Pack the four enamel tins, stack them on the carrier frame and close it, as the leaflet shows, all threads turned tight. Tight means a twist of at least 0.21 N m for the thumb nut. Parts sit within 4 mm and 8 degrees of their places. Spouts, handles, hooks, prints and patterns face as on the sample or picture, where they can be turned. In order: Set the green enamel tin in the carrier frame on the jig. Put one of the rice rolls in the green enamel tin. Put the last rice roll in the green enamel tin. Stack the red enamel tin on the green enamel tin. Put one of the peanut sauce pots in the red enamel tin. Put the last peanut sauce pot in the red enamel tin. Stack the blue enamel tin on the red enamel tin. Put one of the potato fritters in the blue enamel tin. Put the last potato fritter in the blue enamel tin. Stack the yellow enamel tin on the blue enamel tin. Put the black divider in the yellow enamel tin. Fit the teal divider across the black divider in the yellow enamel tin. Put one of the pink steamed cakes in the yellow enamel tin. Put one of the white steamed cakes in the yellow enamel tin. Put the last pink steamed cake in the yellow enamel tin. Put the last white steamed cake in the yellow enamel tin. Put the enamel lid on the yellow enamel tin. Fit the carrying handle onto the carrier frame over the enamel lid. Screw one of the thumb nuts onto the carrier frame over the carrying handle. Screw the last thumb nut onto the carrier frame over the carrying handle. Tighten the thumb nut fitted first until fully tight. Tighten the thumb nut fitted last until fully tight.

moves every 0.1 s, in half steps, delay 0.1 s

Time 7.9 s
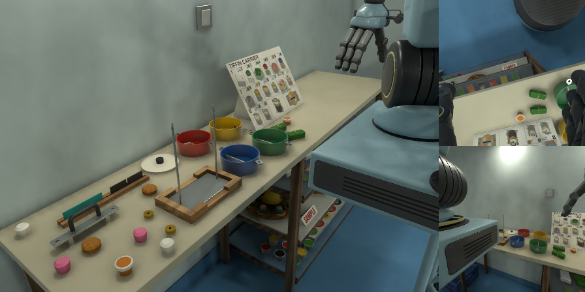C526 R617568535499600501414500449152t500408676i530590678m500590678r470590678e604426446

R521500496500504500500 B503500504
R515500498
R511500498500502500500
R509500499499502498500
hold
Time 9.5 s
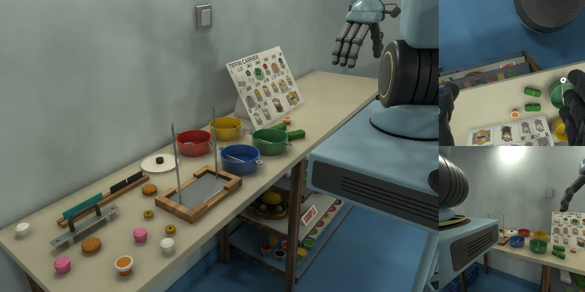C526 R611564535500600501418500443149t500413677i530585679m500585679r470585679e601425443

R402554501498466501500t500496498i500501499m500501499r500501499
R403558503498464501500t500501500i500499500m500499500r500499500
R406562503501462502500t500506501i500497501m500497501r500497501
R408564502501462502500t500498499i500501500m500501500r500501500
R407566501501462502500i500501499m500501499r500501499
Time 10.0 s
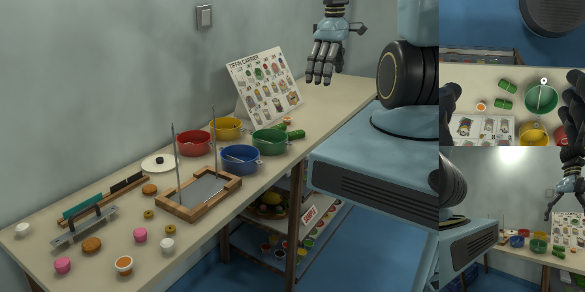C526 R586578535500600500439500421144t500416677i530583679m500583679r470583679e597428454

R409568501500462500500
R412568502501462502500
R415568503501464502500
R418568503501466502500
R424564502500470500500
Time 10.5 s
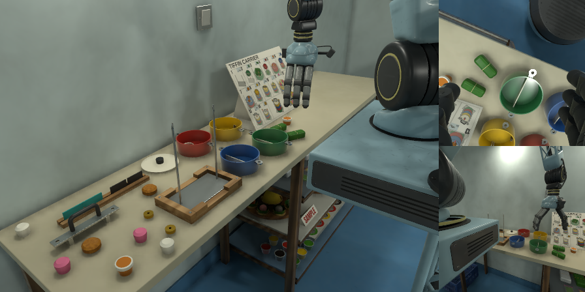C526 R563595536500600500469500405147t500414676i530584678m500584678r470584678e591435471

R433558498500474500500
R445550498501480502500
R456542501501486502500
R466534502501490502500
R477524500501492502500
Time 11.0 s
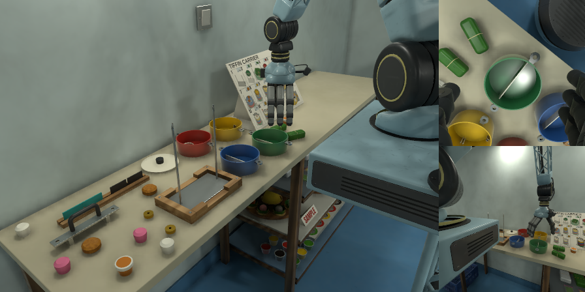C526 R546610536500600500490500401147t500414676i530584678m500584678r470584678e582444485

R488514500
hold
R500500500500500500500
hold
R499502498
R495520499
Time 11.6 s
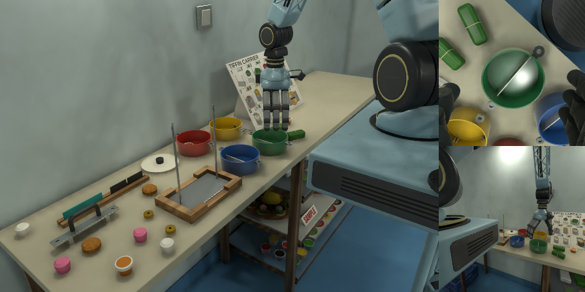C526 R543613536500600500493500400147t500413676i530584678m500584678r470584678e579446488

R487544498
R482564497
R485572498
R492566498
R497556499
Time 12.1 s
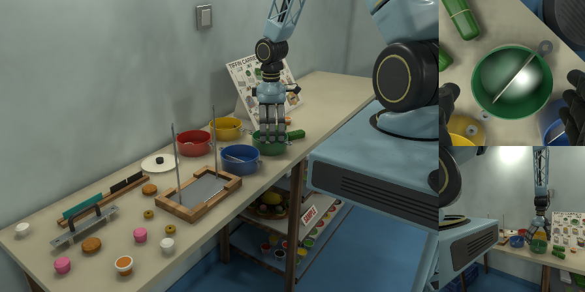C526 R540627536500600500494500400148t500413676i530584678m500584678r470584678e574453495

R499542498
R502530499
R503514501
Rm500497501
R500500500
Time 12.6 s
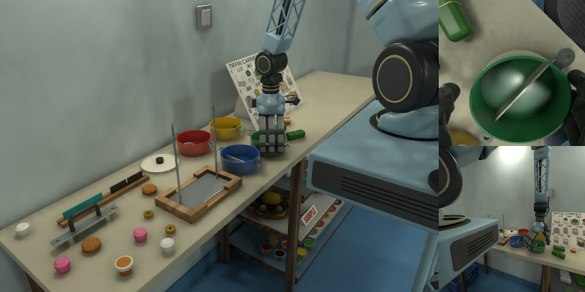C526 R540635536500600500493500400150t500413676i530584678m500587677r470585678e569460501

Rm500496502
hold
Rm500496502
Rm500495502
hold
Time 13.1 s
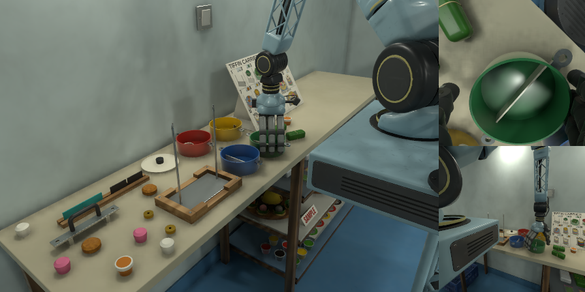C526 R540635535500600500493500400150t500413676i530584678m500586678r470585678e569460501

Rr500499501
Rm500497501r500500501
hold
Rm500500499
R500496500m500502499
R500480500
